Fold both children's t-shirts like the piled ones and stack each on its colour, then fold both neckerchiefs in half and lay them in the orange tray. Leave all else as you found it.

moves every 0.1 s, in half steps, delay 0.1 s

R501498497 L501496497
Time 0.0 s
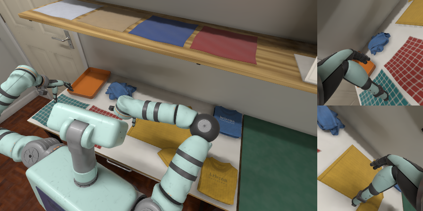C548 R484658371500600500549500587081t513490603i518589604m503590605e541604319 L384653401500600500451500413081t513510603i518411604m503410605e324647339

B501495503
B502482511
B504467522
B507456529
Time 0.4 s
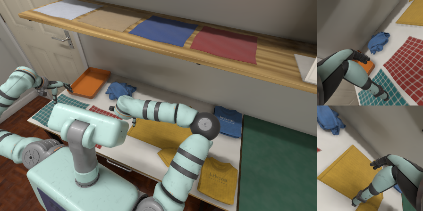C548 R485658370501600499547500588081t513490603i518589604m503590605e543604320 L384654398501600499453500412081t513510603i518411604m503410605e327647336

B508452530
B506456528
B504467522
B503482512
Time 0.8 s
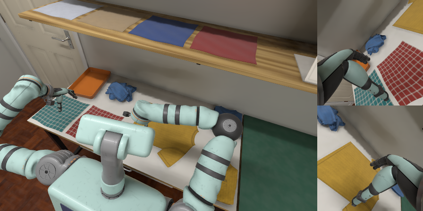C548 R499658366499600500539500592081t513490603i518589604m503590605e559604322 L396652384499600500461500408081t513510603i518411604m503410605e342647316

hold
hold
hold
hold
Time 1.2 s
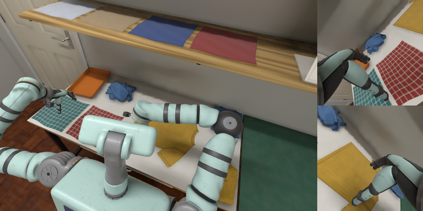C548 R497658367500600499538500592081t513490603i518589604m503590605e560604323 L394653384500600500462500408081t513510603i518411604m503410605e343647315

hold
hold
hold
hold
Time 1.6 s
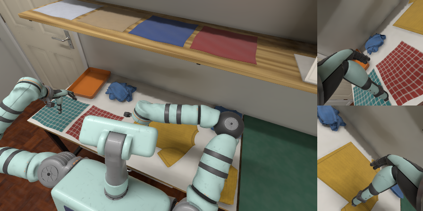C548 R498658366500600500538500592081t513490603i518589604m503590605e560604323 L395653383500600500462500408081t513510603i518411604m503410605e343647315

hold
R507496493
R537490473497506502500
R568484453493510504500
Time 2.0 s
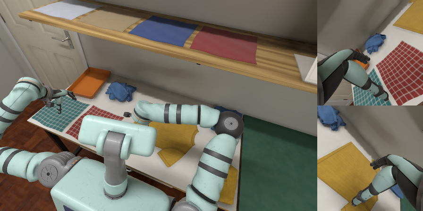C548 R501658364500600499540501592081t513490603i518589604m503590605e563604321 L394653384500600500462500408081t513510603i518411604m503410605e343647315

R581484445493512507500
R583484444492512505500
R581482445491512504500
R578482444489514505500
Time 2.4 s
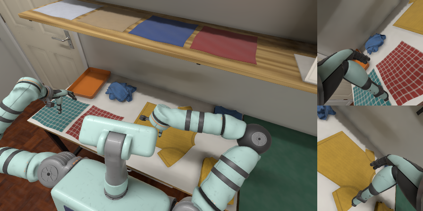C548 R517655354495600494546507588081t513490603i518589604m503590605e576604310 L395653384500600500462500408081t513510603i518411604m503410605e343647315

R580484443490514507500
R581484445492512505500
R583482444491512504500
R575484446491512504500
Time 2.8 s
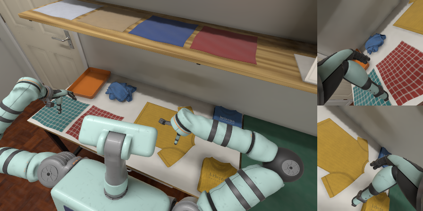C548 R534652342489599489554515582081t513490603i518589604m503590605e590606292 L395653384500600500462500408081t513510603i518411604m503410605e343647315

R545490466
R516496487
hold
hold
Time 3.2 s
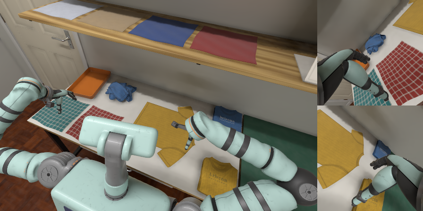C548 R542650336487598486558519580081t513490603i518589604m503590605e595608280 L395653383500600500462500408081t513510603i518411604m503410605e343647315

hold
hold
R502496496
R503494493
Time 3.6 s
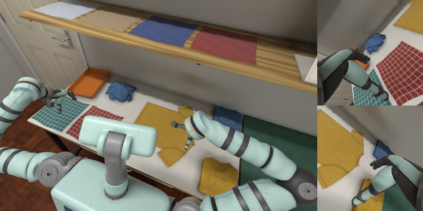C548 R542650336488598486558519580081t513490603i518589604m503590605e595608280 L395653384500600500462500408081t513510603i518411604m503410605e343647315

hold
hold
R536490474495506503500
R571484451492512505500
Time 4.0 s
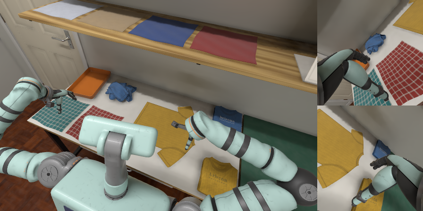C548 R545649334486598484559521578081t513490603i518589604m503590605e596609275 L394653384500600500462500408081t513510603i518411604m503410605e343647315

R583484441493512507500
R585484440492512505500
R584484443492514505500
R581482445492514505500
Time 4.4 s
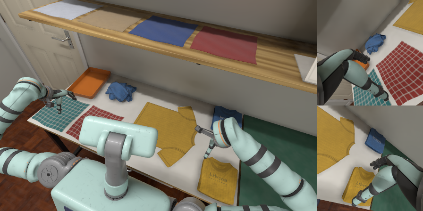C548 R561646323480596481564527572081t513490603i518589604m503590605e599615259 L395653383500600500462500408081t513510603i518411604m503410605e343647315

R581482445491512504500
R578484447491512504500
R547490467
R516496487
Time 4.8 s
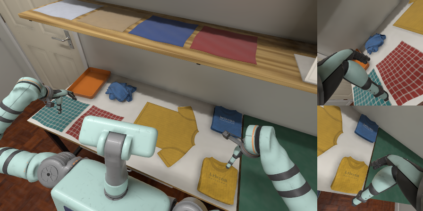C548 R578643311474594477569534564081t513490603i518589604m503590605e598622242 L395653383500600500462500408081t513510603i518411604m503410605e343647315

hold
hold
hold
hold
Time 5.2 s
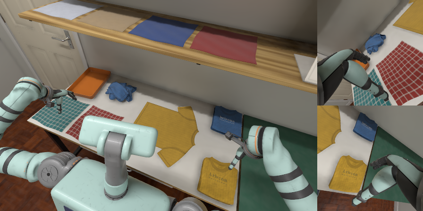C548 R578643311475594477569534564081t513490603i518589604m503590605e598622241 L395653384500600500462500408081t513510603i518411604m503410605e343647315

hold
R496500501499500503500
R484502505500500507500
R473508510500498512500
R463512517502498518500
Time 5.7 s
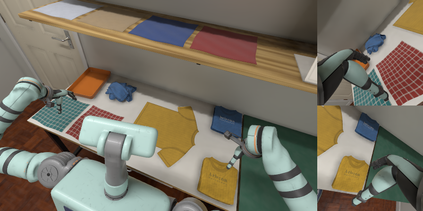C548 R576644312471593477568537564081t513490603i518589604m503590605e598622242 L395653384500600500462500408081t513510603i518411604m503410605e343647315

R451514520502500525500
R436516523500502533500
R422516523499506542500
R410512523497512550500
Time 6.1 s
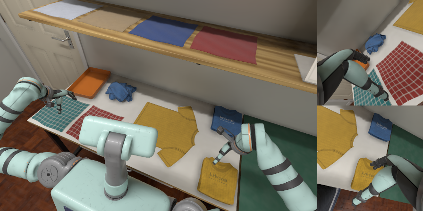C548 R563648318452585477559550563081t513490603i518589604m503590605e599621246 L395653384500600500462500408081t513510603i518411604m503410605e343647315

R397506522491518559500
R387496521483524569500
R384484521475534576500
R387472524462544580500
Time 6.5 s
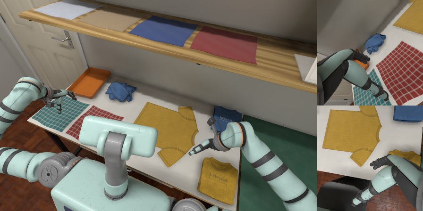C548 R538648323416551480537579549081t513490603i518589604m503590605e600619253 L395653384500600500462500408081t513510603i518411604m503410605e343647315

R395460530448552584500
R410454542434558586500
R430458553420564586500e503502541
R450468566406570583500
